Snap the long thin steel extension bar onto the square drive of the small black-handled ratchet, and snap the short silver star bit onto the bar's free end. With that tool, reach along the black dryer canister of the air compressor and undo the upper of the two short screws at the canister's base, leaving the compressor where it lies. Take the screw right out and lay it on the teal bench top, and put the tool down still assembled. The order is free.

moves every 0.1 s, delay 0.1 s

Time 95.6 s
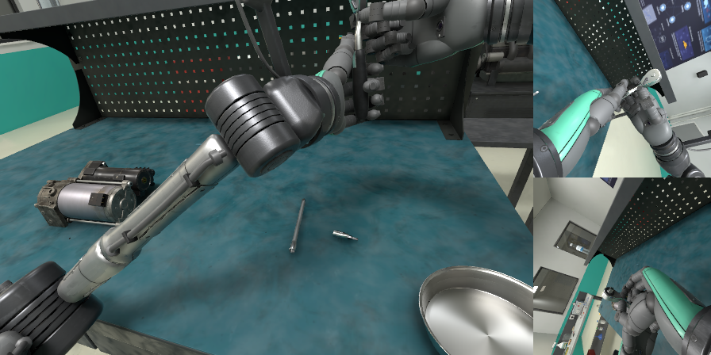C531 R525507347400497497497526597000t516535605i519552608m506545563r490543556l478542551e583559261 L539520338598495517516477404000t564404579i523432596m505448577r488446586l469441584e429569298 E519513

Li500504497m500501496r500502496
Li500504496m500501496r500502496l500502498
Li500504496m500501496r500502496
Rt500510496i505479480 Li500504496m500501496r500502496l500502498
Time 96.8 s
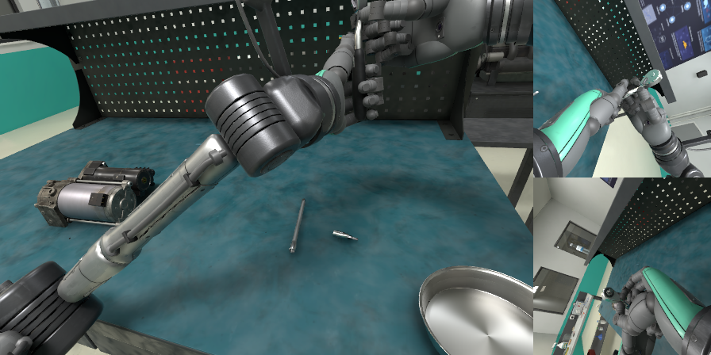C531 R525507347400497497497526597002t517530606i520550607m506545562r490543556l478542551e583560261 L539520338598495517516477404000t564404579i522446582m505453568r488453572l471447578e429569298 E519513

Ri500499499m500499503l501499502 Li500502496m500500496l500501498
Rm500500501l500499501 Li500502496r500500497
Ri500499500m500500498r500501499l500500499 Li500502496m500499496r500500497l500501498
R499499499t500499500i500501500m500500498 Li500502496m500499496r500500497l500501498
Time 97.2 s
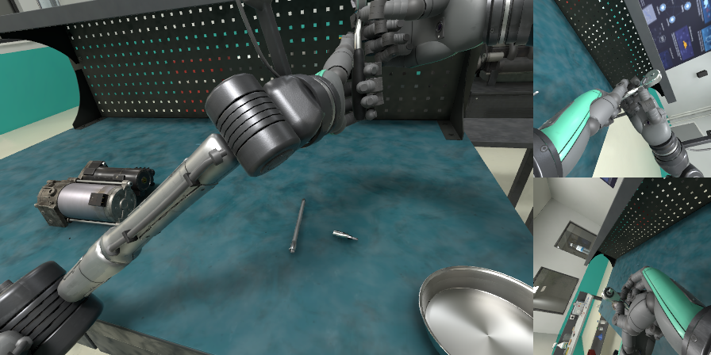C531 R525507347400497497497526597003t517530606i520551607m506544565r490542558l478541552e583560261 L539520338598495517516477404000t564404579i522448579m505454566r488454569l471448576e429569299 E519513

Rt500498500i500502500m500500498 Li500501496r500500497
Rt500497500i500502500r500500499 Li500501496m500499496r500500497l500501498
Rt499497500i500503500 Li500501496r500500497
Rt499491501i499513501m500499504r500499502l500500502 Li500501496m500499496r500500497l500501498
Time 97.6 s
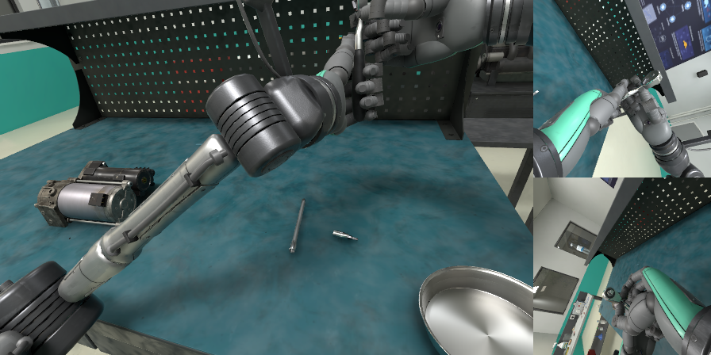C531 R525507347400497497497526597007t517527606i520553607m506545562r490543556l478542551e583560261 L539520338598495517515476404000t565404579i522451576m506455563r488456566l471449573e429569299 E519513

Rt497486502i497520501m500498507r500497504l501499503 Li500501496r500500497
Rt497482508i497523501m500499509r500499505l501498506 Li500501496m500499496r500500497l500501498
Rt498487513i497518505r500499503l501499503
Rt499494509m500501505r500500502 Li500501497m499499498r500500498
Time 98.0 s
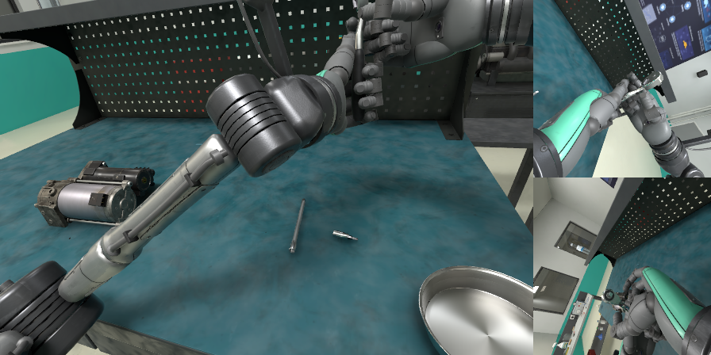C531 R525507347400497497497526597036t514509614i517577609m506543571r490541561l478540556e583560261 L539520338598495517516477404000t565404579i522454573m506457560r488458563l471451571e429569299 E519513

Rt501500502r500500502l500500502 Lm499499498r500500498l500501499
Rt500503496i499501501r500500502 Li500500497
R500498499t501504494m500500501r500500502 Li500500497m500499498r500500498
Rt500503495r500500502l500500502 Li500500497m500499498r500500498l500500499
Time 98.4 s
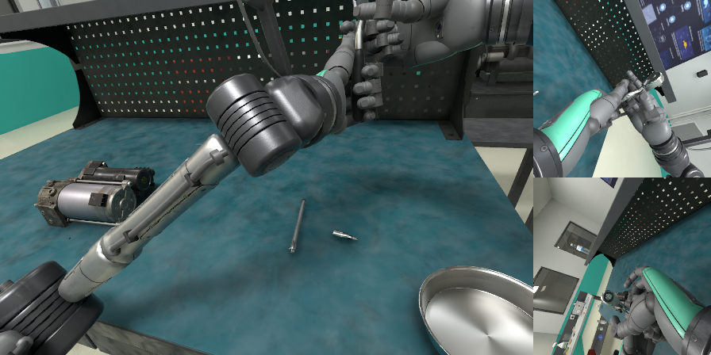C531 R525507347400497497497526597037t515510615i515582613m506544574r490541563l478540557e583560261 L539520338598495517516477404000t565404579i522455572m505458559r488459561l471452570e429569299 E519513

R500498498r500500502 Li500500497m500499498
R500498497 Li500500497m500499497r500499498
R500498497r500499501 Lr500499498l500500499
R500498497r500499501l501499501 Li500500497
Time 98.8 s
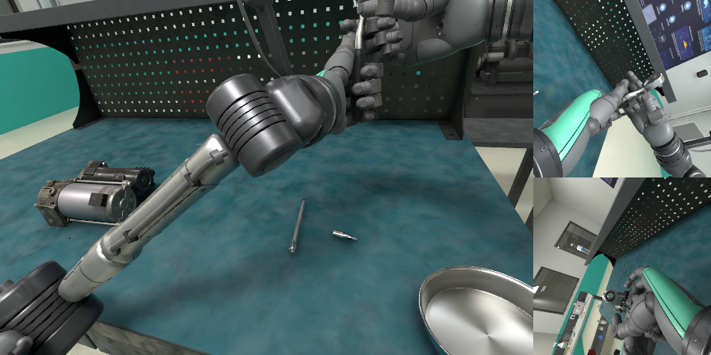C531 R525506347400497497497526597035t515512612i515582613m506544574r490541565l478540559e583560261 L539520338598495517516477404000t565404579i522456570m506458558r488460560l471451569e429569299 E519513

R501497497 Lm500499497r500499498
R502496497 Li501500497l500500499
R504495497 Lr499499498
R507495497 Li500500497r499499498
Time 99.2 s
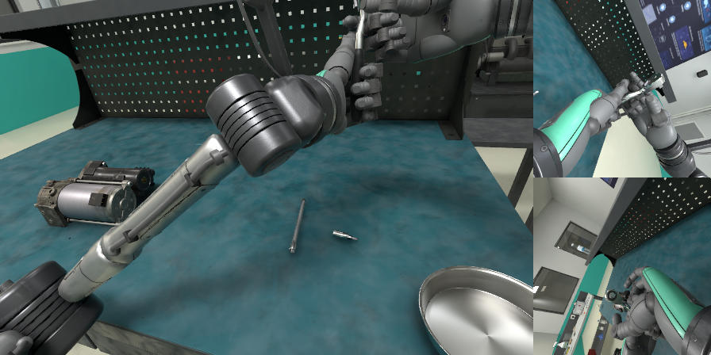C531 R525505346400497497497526597035t515512612i515582613m506544574r490540566l479539560e584559260 L539520338598495517516477404000t565404579i522458568m506459556r489460558l471451568e429569299 E519513

R511495498 Li500500497m499498498l500500499
R516496499 Li500500497r500499498
R522496499 Li500500497m499498498r500499498
R524498499501499499500t501505495i501495495 L498500500i500500497l500500499
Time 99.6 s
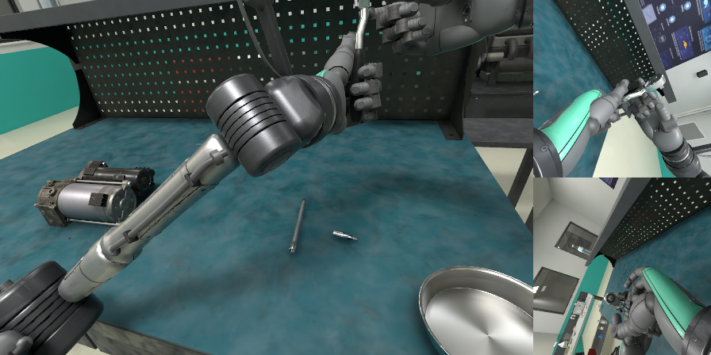C531 R531503345400497497497526597035t515512612i515582613m506544574r490540566l479539560e585558260 L539520338598495517516477404000t565404579i522459566m505459555r488461557l471451567e429569299 E519513

R521502499503497496500t502511495i502489495 L496501500501500500500i500500497m500498498r500499498
R512508499504495493500t502511496i502489496 L490503502502500500500i500500497r500499498
R503514498506494490500t501510498i501491499 L482505505504500500500i500500497l500500499
R496517497508492488500t501507499 L474508508505499500500i500500497r500499498
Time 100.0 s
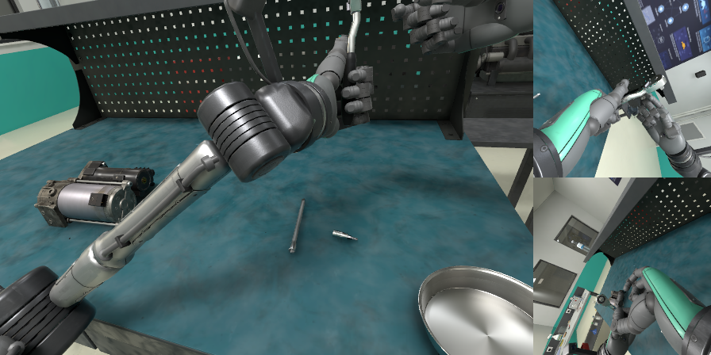C531 R538506344400505492493522597020t517522607i517571608m506544574r490540566l479539560e587556259 L536521339598494517516479404000t565404579i522460564m506460554r488461555l471451567e426569298 E519513

R494518496508491486500t500502499i500498499 L470510509505499500500e466502485
R493519496508491486500t501505497i502490495m500500498r500500498l500501498 L468511509506499499500i500500497r500499498l500500499e463499482
R493520496508491486500t500496500i500498500m500500501r500500501l500501500 L468510509506499499500
R493520497509491486500t501501501m500500501r500500501l500500501 L468511510506499500500i500499497
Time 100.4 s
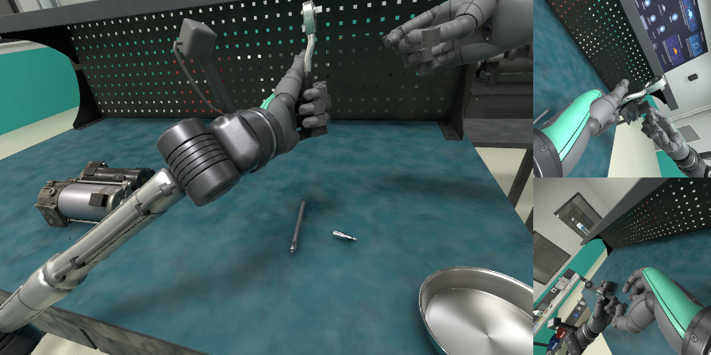C531 R536516343405526481484512598010t517528605i518563605m506544573r490540565l479539559e586554261 L523526343598492518517487402000t565404579i522461561m506460553r488461554l471452566e412571291 E519513

R493520497509491486500t501507499i501495499m500500499r500500499l500500499 L468511510506500500500i500499497r500499498l500500499
R492520496508491486500t500500501i500501501m499500500r499500500l500499500 L468511510506500500500
R492520495508491486500t499500500m500500501 L468510510506499499500
R493519495508492487500t500497501m500500501r500500501l500500501 L468511510506499499500r499499498l500500499e476494478
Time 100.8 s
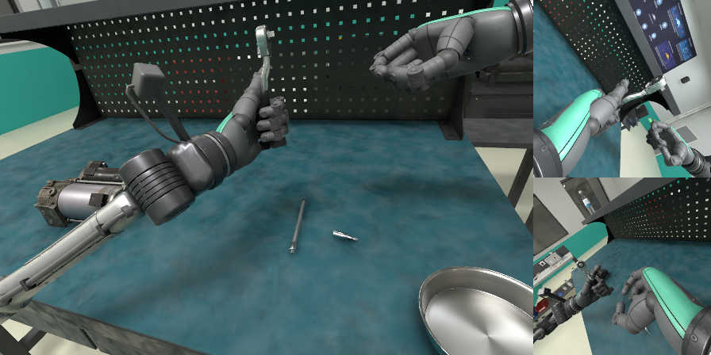C531 R533527340418551472470504595010t517529606i518564607m506543574r490540566l479539559e585552262 L507531348598490518518496402000t565404579i522461560m506460553r488462553l471452565e396570279 E519513

R493520496508492487500 L468511509506499500500e480498477
R492520496509491486500 L468511509506499500500e485504477
R492520495509491486500 L468511510506499499500r500499498l500500499e488505478
R492520495508491486500 L468511510506499499500
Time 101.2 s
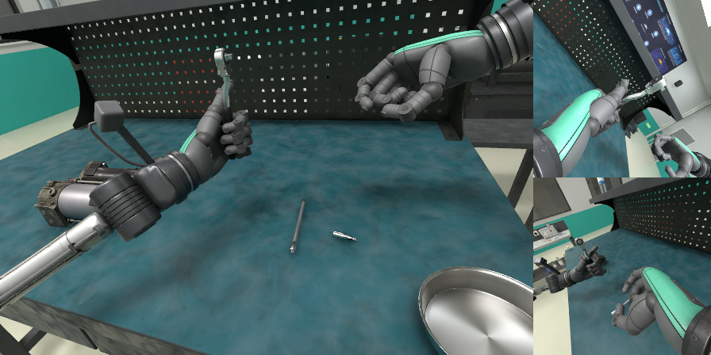C531 R531535339432567470460500591011t518528606i518565608m506543574r490540566l478539560e584552263 L495536351598488518519504402000t565404579i522461560m506460552r488462553l471452564e390570271 E519513

R492520495508491486500 L468511509506499500500
R491520495508491486500 L469511510506499500500r500499498l500500499
R491520495508491486500 L471510509506499499500
R491520496509490487500 L476508507504499499500
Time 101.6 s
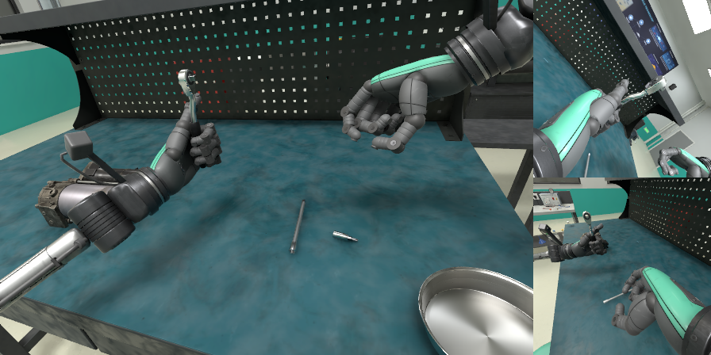C531 R528546337455585472446499584011t518528606i518565608m506543574r490540566l478539560e583552263 L480542356597485518520514403000t565404579i522461560m506460552r488462552l471452564e386573261 E519513

R489520497509490489500 L483505505503499500500l500500499
R487520498509489491500 L490503503502500500500
R484520500510487492500
R483520502510487493500 Ll500500499
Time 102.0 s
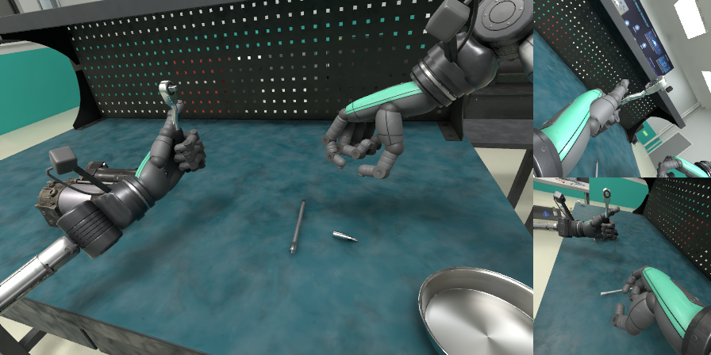C531 R523556336473594478431497573011t518528606i518565608m506543574r490540566l478539560e580554264 L475544358597484518520517404000t565404579i522461559m506460552r488462552l471453563e385574259 E519513

R482519502510487494500
R482519501510486494500
R482519501510486493500 Ll500500499
R482519502510486493500
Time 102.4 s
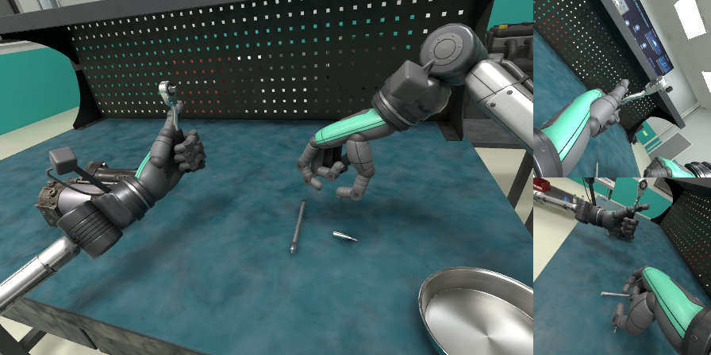C531 R516565338487598488417496556011t518528606i518565608m506543574r490540566l478539560e576557265 L475543358597484518520517404000t565404579i522461559m506460552r488462552l471453563e385574259 E519513

R483519502510486494500
R482519502510486494500e494503502
R483520501510487494500e494503502 Ll500500499
R484519501509488495500
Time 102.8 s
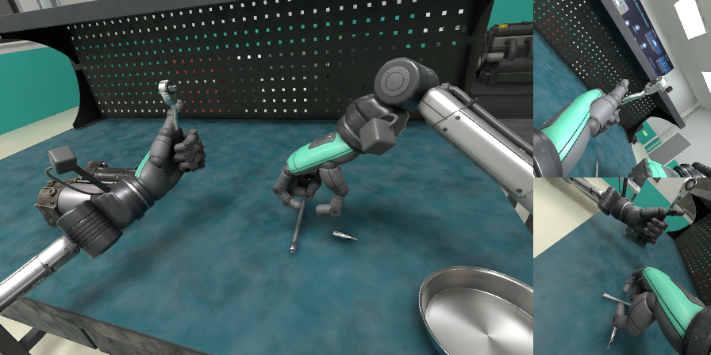C531 R509572339497600500408497539011t518528606i518565608m506543574r490540566l478539560e573557266 L475543358597484518521517404000t565404579i522461559m506460552r488462552l471453563e385573259 E519513

R486518501508489495500
R491517501506492496500
R495515500
R498512500501499500500 Lr500499498
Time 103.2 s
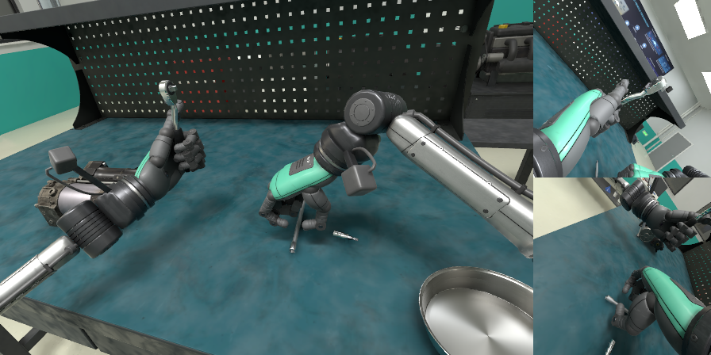C531 R505580340503599510403500525011t518528606i518565608m506543574r490540566l478539560e570560266 L475543358597484518521517404000t565404579i522461559m506460552r488462552l471453562e385573259 E519513

R499508499
R500504499
Ll500500499
R500500500
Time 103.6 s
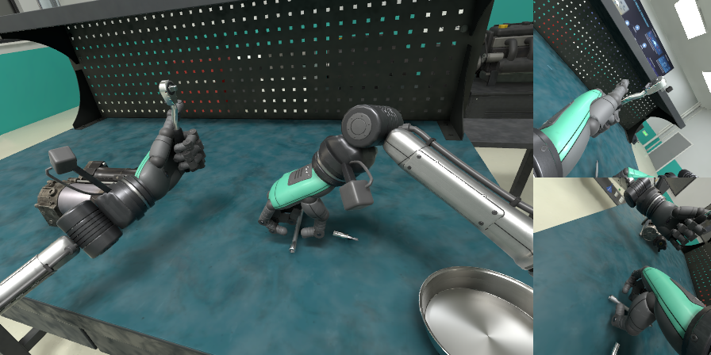C531 R504584340503599510403500525011t518528606i518565608m506543574r490540566l478539560e570562266 L475543358597484518521517404000t565404579i522461559m506460552r488462552l471453562e385573259 E519513

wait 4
R500499499
hold
hold
hold
R500501501
R500503503
R500503504
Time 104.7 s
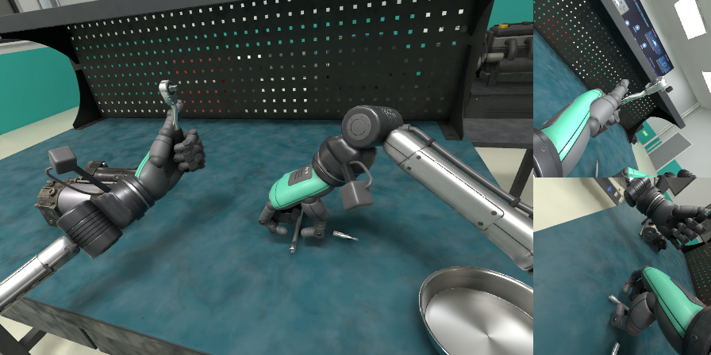C531 R504584340503599510403500525011t518528606i518565608m506543574r490540566l478539560e569562266 L475543358597484518521517404000t565404579i522461559m506460552r488462551l471453562e385573259 E519513

R500503504
R499503504
R500504503
R500504503
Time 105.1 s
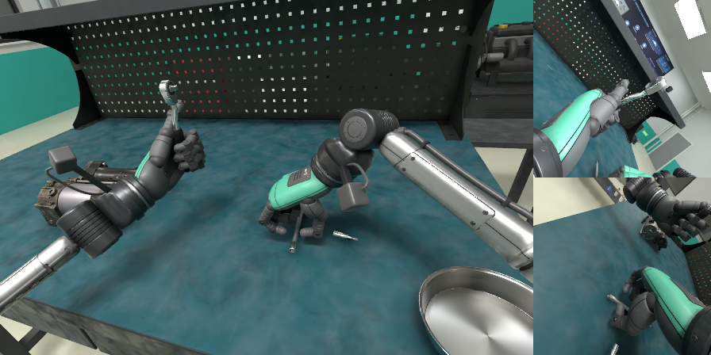C531 R504586342503599510403500525011t518528606i518565608m506543574r490540566l478539560e568562266 L475543358597484518521517404000t565404579i522461559m506460552r488462551l471453562e385573259 E519513

R500504504
R500503504
R500503504
R499503503
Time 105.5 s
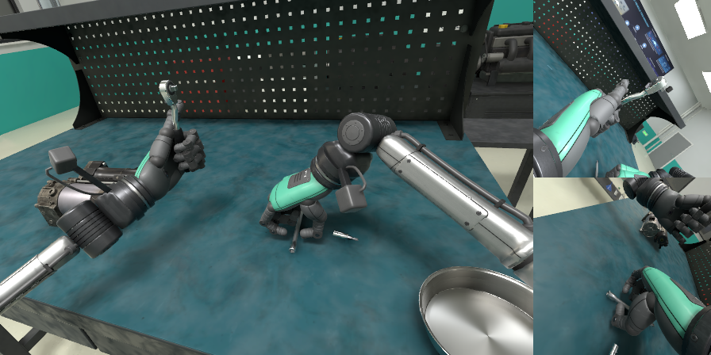C531 R504588344503599510403500525011t518528606i518565608m506543574r490540566l478539560e567562266 L475543358597484518521517404000t565404579i522461559m506460552r488462551l471453562e385573259 E519513

R500504502
R500505501
R500505500
R500505499
